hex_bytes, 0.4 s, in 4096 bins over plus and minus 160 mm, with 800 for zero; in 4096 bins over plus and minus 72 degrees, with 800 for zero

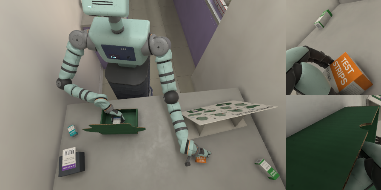R -208 888 218, -9 77 -63, 99 12 1, 46, tips 13 7 105, 18 65 105, 3 65 105. L 315 891 11, 12 99 -13, -99 12 3, 78, tips 13 6 105, 18 -84 105, 3 -85 105. Base. Camera 1713, -3 90 43, 100 4 0

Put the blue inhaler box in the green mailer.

8008008008008008005CB7F77877FF8018568038008498048008008008008008003DF8037C08037FF84180280183B800800800800
